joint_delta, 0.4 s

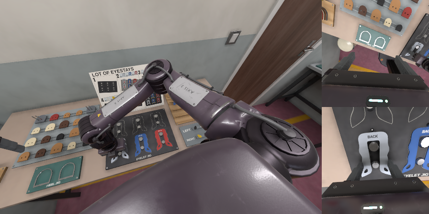R joints 87 -3 -111 90 -69 -3 19, 369 75 22, 0 0 -100, -28 -96 1, 67. L joints -22 131 22 108 -71 33 129, 446 362 273, 0 0 -100, 0 -100 0, 110. Torso joints 800. Base. Head -31 53. Camera 119 -36 635, 51 -32 -80, -52 -85 0

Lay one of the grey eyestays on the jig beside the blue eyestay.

R493497494492506495496488 B500500500
